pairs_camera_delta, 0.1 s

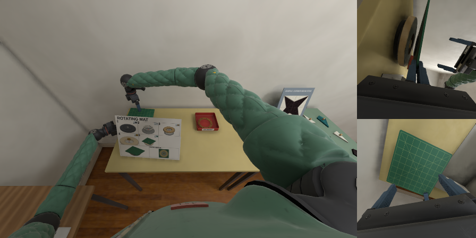R -326 -103 917, -1 66 75, 59 60 -53, 110. L -420 38 941, 80 -36 47, 8 -71 -70, 5. Base. Head -14 48. Camera 814, 1 -66 -75

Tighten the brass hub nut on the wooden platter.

R: position x=+0 y=+0 z=+0 | L: position x=+0 y=+1 z=+1 rotation rx=+0.5 ry=+0.4 rz=-0.4 grip=-5 | base forward=+0 left=+0 turn_left=+0.0
